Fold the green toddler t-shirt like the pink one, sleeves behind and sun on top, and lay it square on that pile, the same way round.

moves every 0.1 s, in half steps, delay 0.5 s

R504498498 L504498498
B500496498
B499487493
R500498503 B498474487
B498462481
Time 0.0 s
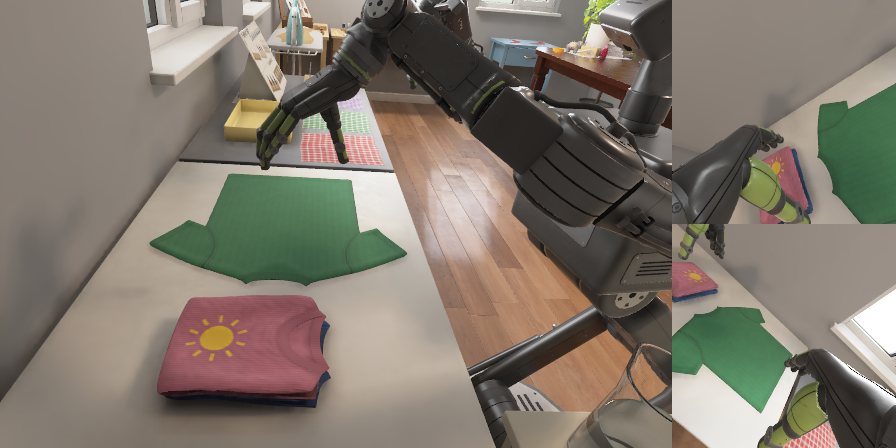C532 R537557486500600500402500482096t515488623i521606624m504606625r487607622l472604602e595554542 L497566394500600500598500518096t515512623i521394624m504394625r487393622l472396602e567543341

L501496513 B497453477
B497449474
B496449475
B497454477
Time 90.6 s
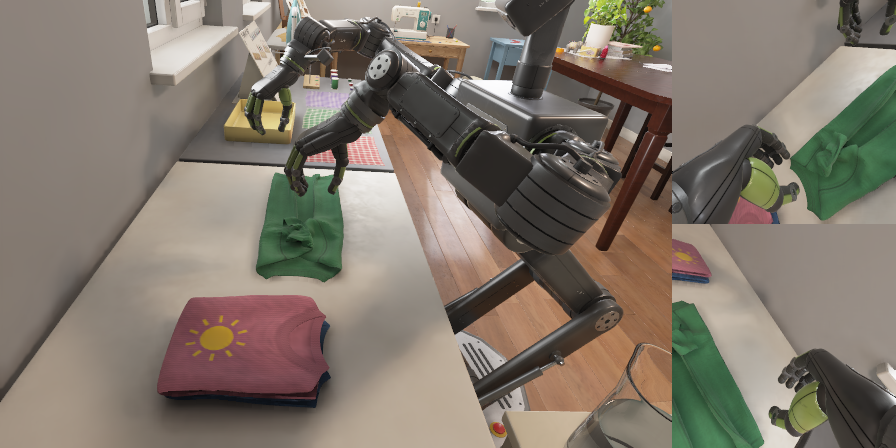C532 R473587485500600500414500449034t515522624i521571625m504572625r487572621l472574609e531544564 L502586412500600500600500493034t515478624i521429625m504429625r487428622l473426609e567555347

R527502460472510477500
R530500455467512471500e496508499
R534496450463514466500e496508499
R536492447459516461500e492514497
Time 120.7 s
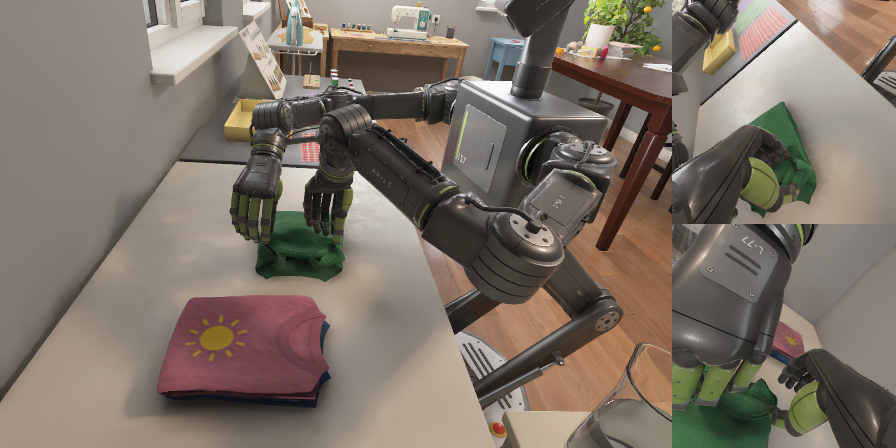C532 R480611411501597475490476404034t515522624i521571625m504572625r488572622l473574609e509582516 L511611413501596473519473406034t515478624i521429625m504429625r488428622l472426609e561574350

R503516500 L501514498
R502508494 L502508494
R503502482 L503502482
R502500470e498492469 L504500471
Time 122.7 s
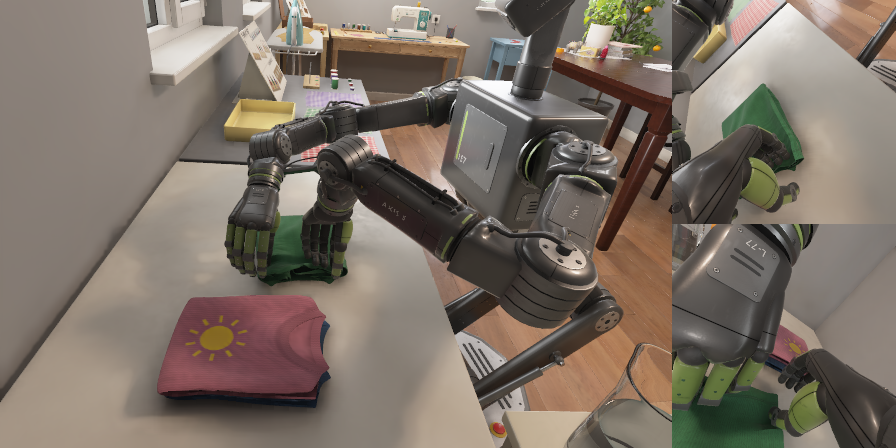C532 R481617393501596471490471405034t515522624i521571625m504572625r488572622l473574609e512586499 L512617395501596471519471406034t515478624i521429625m504429625r488428622l472426609e571576342

R503472517514500501500 L504474515512496501500
R503474520517500500500e500462493 L506474519513494502500
R501482516e499472492 L504482515509496501500
R501492506504500501500
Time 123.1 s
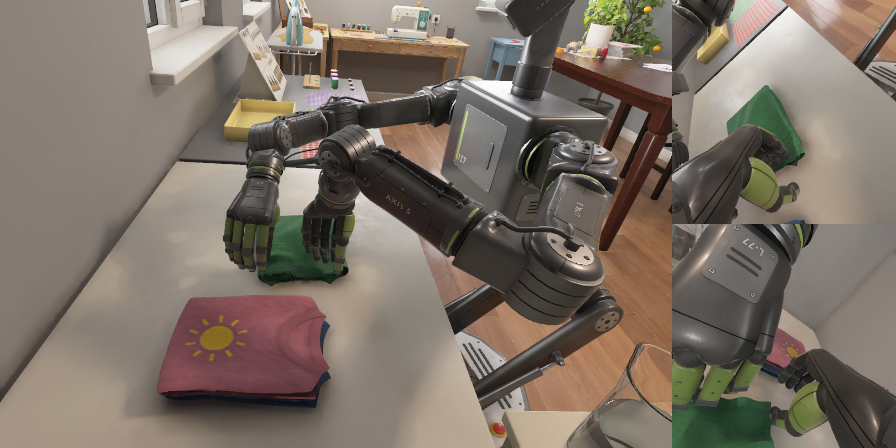C532 R481612393501597475490475404034t515522624i521571625m504572625r488572622l473574609e512582497 L512612394501596472520473406034t515478624i521429625m504429625r488428622l472426609e571574342

hold
hold
hold
R502498504
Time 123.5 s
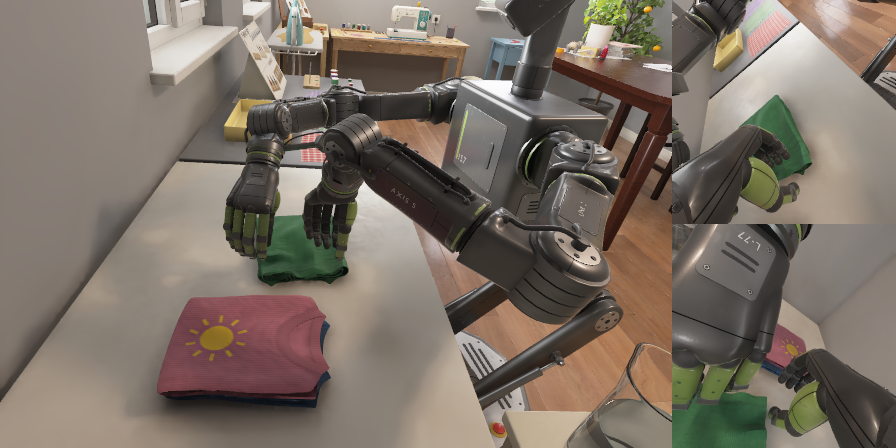C532 R481608396501599485490485402034t515522624i521571625m504572625r488572622l473574609e512575496 L512607398501598480523481405034t515478624i521429625m504429625r488428622l472426609e572574341

Re500498500 Le503494500
L500500503
Re501492498 L500500503e504490498
Re501492498 Le504488498
Re501486498 Le504484498
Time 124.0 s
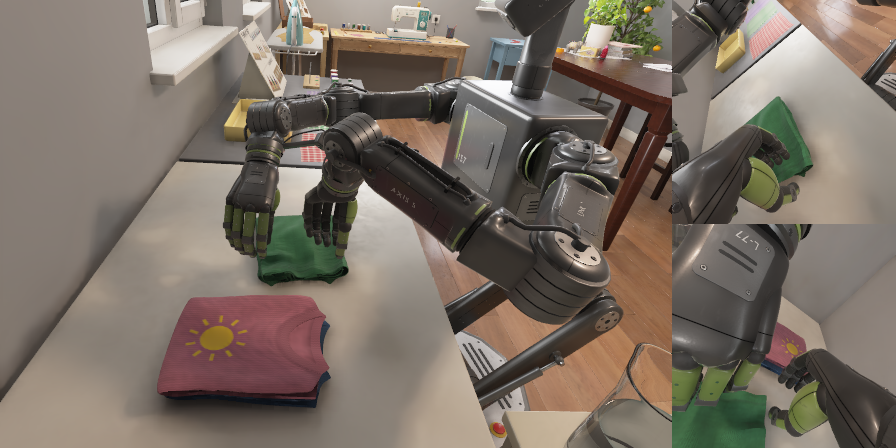C532 R481608396501599486490486402034t515522624i521571625m504572625r488572622l473574609e512575495 L512607398501598480523481405034t515478624i521429625m504429625r488428622l472426609e572574341

R503502502e501488498 Le504486498
Re501486498 Le506480499
Re504484498 Le506478499
Re504482498 Le506476499
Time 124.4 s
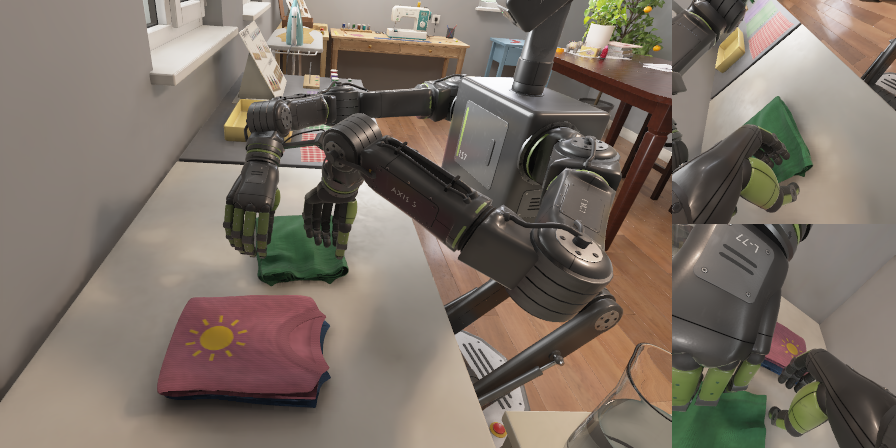C532 R481608396501599485490486402034t515522624i521571625m504572625r488572622l473574609e512573496 L512607398501598480523481405034t515478624i521429625m504429625r488428622l472426609e573571341

Re504482498 Le506476499
Re505482496 Le506476499
Re505482496 Le506476499
Re506482495 Le504478501
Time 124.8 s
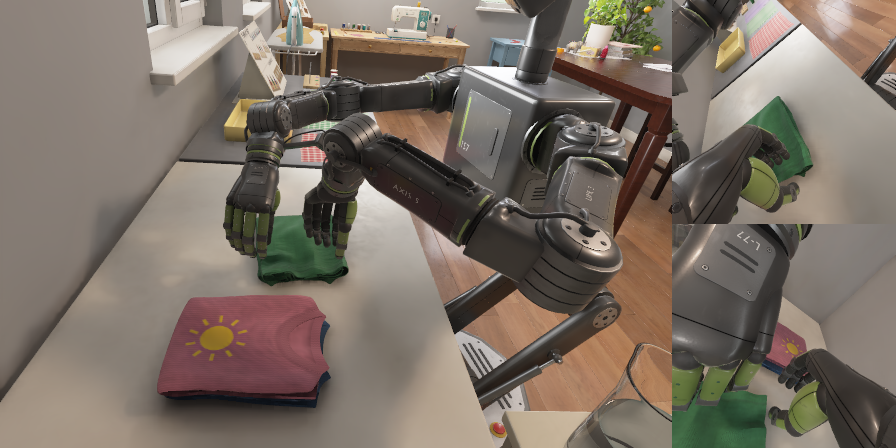C532 R481608396501599486490486402034t515522624i521571625m504572625r488572622l473574609e512570496 L512607398501598480523481405034t515478624i521429625m504429625r488428622l472426609e574567341

R502500504e506482495 Le504476501
Re506480495 Le504472501
R502498504e507480493 Le503474502
Re509480491 Le503476502
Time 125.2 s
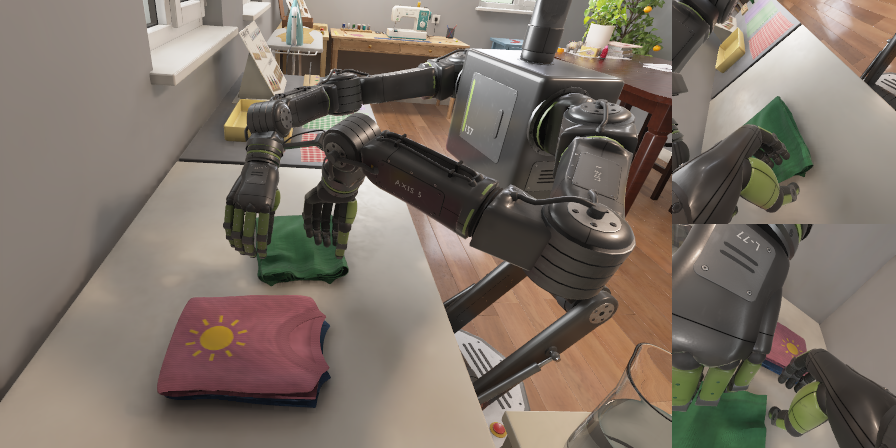C532 R481608396501599485490485402034t515522624i521571625m504572625r488572622l473574609e513566496 L512608398501598480523481405034t515478624i521429625m504429625r488428622l472426609e574562341

Re509480491 Le503476502
Re509484491 Le502478501
Re507486490 Le500482503
R503496502e506488492 L502496504e500486503
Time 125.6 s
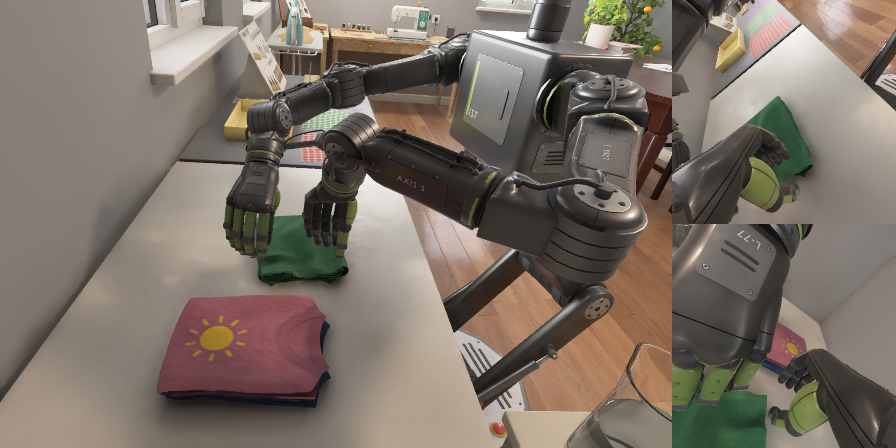C532 R481608396501599485490486402034t515522624i521571625m504572625r488572622l473574609e514561495 L512608398501598480523481405034t515478624i521429625m504429625r488428622l472426609e575556341

Re506490492 Le500488503
L503496502
Re505494494 Le500492500
hold
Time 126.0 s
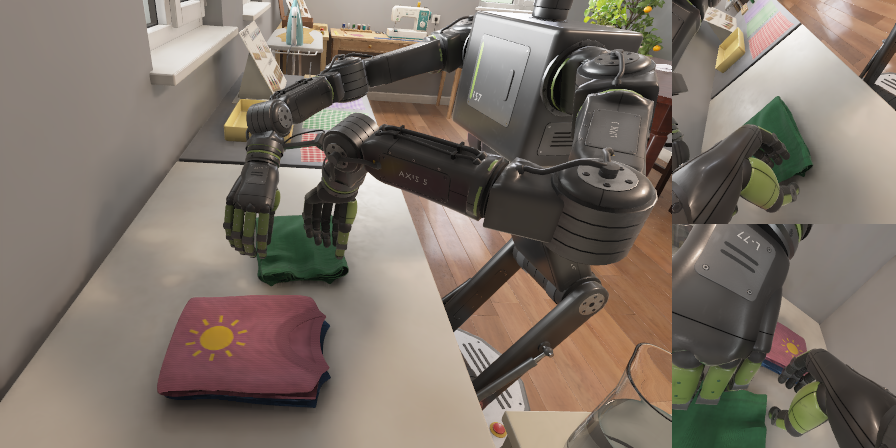C532 R481608396501599485490485402034t515522624i521571625m504572625r488572622l473574609e515558494 L512608398501598480523481405034t515478624i521429625m504429625r488428622l472426609e575551342

hold
hold
hold
R501496518 L499496512504492501500
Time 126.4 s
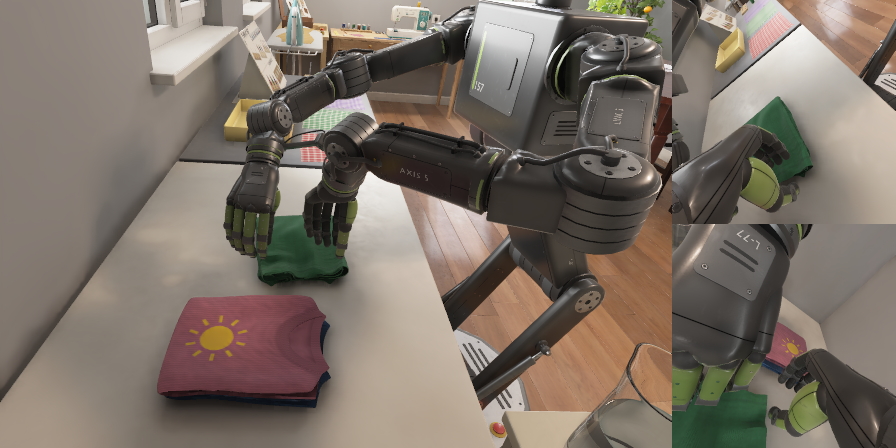C532 R481608396501599485490485402034t515522624i521571625m504572625r488572622l473574609e516556494 L512608398501598480523480405034t515478624i521429625m504429625r488428622l472426609e576549342

R500496534499498502500 L496498522507482500500
R499498546497498500500 L496498529507478500500
R499498549496498502500 L494498533507476500500
R500500552496496502500 L495498534509474501500
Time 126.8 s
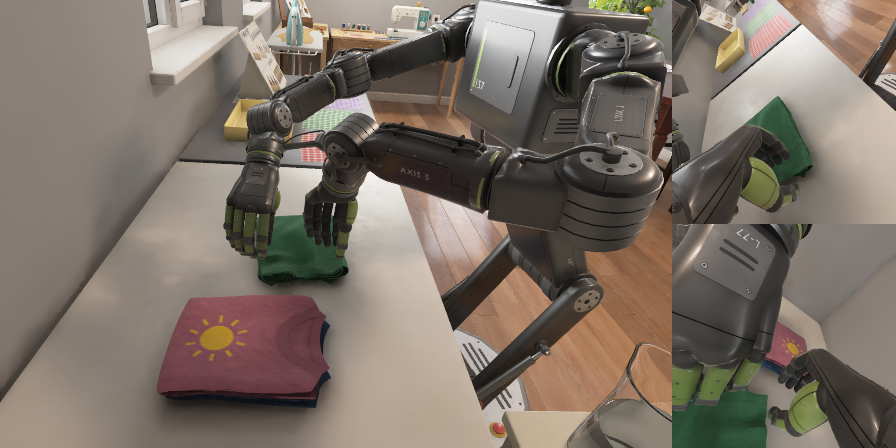C532 R481608396501599485490485402034t515522624i521571625m504572625r488572622l473574609e516556494 L512608398501598480523480405034t515478624i521429625m504429625r488428622l472426609e576549342

R498500550 L495500534508474503500
R498500550497498500500 L497500532508474503500
R499498549497498500500 L497500532508476503500
R499500546497496500500 L496498529508478503500
